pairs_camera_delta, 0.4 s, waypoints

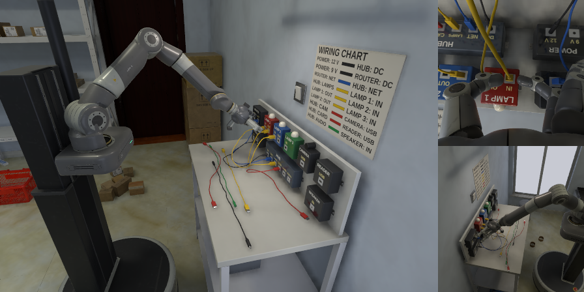R 216 -97 1287, 79 49 36, -16 -41 90, 25, tips 0 -26 158, 30 121 161, 0 22 160, -30 125 157. Camera 671, -1 -89 -45

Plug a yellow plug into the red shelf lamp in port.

position x=-10 y=-15 z=-13 rotation rx=+0.3 ry=-2.7 rz=+2.9 grip=-2 thumb thumb_x=+0 thumb_y=+2 thumb_z=+0 index index_x=+0 index_y=+7 index_z=-9 middle middle_x=+0 middle_y=+0 middle_z=+0 ring ring_x=+0 ring_y=+0 ring_z=+0
